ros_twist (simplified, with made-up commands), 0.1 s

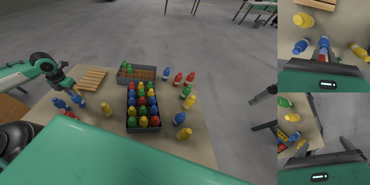R 432 -383 298, 0 0 -100, 0 -100 0, 110. L 320 498 158, 0 0 -100, 14 -99 0, 28. Base. Head 18 51. Camera 124 24 589, 59 19 -78, 31 -95 0

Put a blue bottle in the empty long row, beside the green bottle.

right_twist: {linear: {x: 0.000, y: 0.000, z: 0.000}, angular: {x: 0.00, y: 0.00, z: 0.00}}
right_gripper: {position: 0.110}
left_twist: {linear: {x: 0.079, y: -0.054, z: 0.201}, angular: {x: 0.00, y: 0.00, z: 0.00}}
left_gripper: {position: 0.000}
cmd_vel: {linear: {x: 0.000, y: 0.000}, angular: {z: 0.00}}
head: {pan: 0.00, tilt: 0.00}
